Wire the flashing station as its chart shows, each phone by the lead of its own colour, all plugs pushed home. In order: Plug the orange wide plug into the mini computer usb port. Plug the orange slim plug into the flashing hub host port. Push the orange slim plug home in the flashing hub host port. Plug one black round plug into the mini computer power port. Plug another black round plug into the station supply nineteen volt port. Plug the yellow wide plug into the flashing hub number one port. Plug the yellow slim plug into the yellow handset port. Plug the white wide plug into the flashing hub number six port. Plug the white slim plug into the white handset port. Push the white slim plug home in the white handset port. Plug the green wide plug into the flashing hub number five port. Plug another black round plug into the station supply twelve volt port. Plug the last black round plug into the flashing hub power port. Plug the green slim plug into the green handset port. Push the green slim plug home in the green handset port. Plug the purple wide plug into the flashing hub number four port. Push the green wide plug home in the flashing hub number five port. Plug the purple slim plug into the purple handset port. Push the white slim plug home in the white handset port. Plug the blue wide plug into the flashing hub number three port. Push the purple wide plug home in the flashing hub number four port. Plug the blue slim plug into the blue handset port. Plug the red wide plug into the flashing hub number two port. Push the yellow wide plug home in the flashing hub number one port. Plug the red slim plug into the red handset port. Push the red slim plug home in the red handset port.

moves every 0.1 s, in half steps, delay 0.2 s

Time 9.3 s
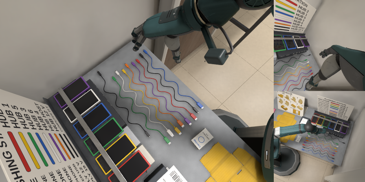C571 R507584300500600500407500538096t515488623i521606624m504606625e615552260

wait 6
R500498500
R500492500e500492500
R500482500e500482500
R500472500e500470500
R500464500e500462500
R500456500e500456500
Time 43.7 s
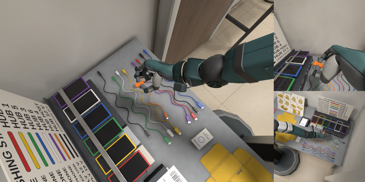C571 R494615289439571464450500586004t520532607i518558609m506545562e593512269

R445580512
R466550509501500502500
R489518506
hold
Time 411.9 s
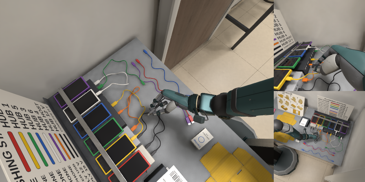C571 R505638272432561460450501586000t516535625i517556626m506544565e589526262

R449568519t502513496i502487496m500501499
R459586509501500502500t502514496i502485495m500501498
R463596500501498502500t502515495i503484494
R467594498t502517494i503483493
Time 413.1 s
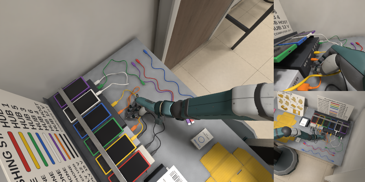C571 R482669272433561458447500585001t516535625i516556626m506545563e581565262

hold
R501500502
hold
hold
hold
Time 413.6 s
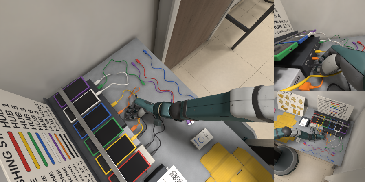C571 R481670272433561458447500585000t516535625i516557626m506544565e581567261

hold
hold
R500498500
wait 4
R496500500507494487500
R490498499513490477500
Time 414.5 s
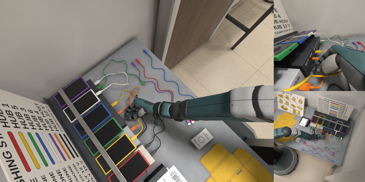C571 R481670272433561458447500585000t516535625i516557626m506544565e581567261

R486496496514486472500i501489497
R489498497512486473500t500509498i501490497
R493498499508490482500i501489497
Ri502490497
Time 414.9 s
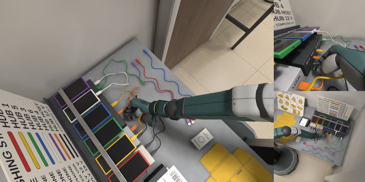C571 R479670271446573458441502581000t515535625i516557627m506544565e581565261

R500500500
hold
hold
hold
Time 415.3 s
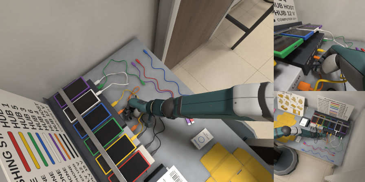C571 R479670271452577459439504579000t515535625i516556627m506544565e581564261

hold
R503500501492508502500
R503502501482514505500
R501504502479518507500
R501504502481516506500
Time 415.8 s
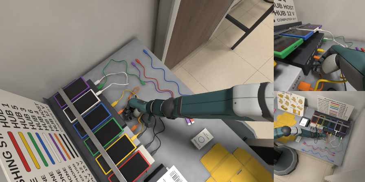C571 R479670271451576458440505580000t515535625i517556627m506544565e581564261

R501500502489510504500
hold
R501498502498502501500
hold
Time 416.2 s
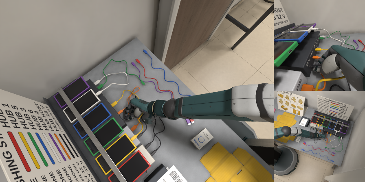C571 R479671271443569455449513585000t515535625i517556627m506544565e581565261

hold
R500500500
hold
Rt502510497i501491497
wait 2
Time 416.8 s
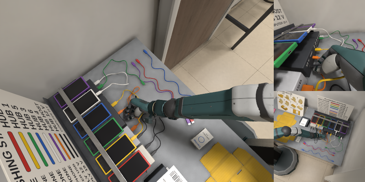C571 R479670271442568455449514585000t515535625i517556627m506544565e581565261

R496500497499500503500
R493502495
R493502495499500503500
R492500493t502510497i502489496
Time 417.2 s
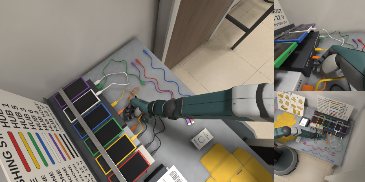C571 R479670271442568455449513585000t516535625i516556627m506544565e581565261

R492502493498500501500t503511497i502487496m500501499
R492502493t503513496i502486495
Rt503514496i502485495m500501498
Rt504516495i503483494
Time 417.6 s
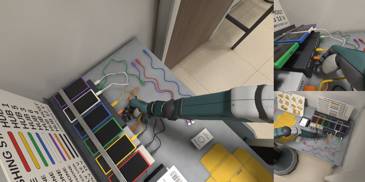C571 R478670271441567454449513585000t514536625i516556627m506544565e581566260

hold
hold
hold
hold
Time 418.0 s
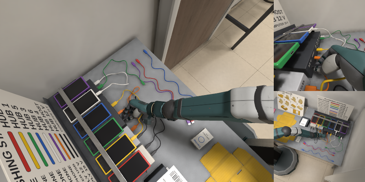C571 R477671270441567454449514585000t514536625i517556627m506545563e581567260

hold
Rt505518494i502481492
Ri502480492
R497502495
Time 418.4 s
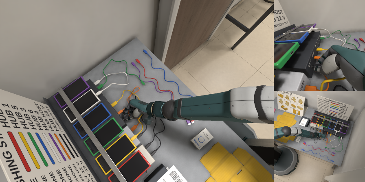C571 R477671270441567454449514585000t514536625i517556627m506545563e581567260

R496502493t506519493
R494500494
R493500492500498500500
R493500492
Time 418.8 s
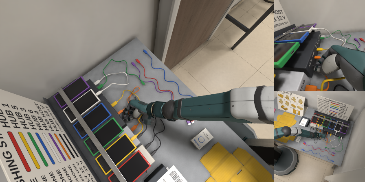C571 R477671270441567454449514585000t514536625i516556626m506545563e581567260

R493500492
hold
hold
hold
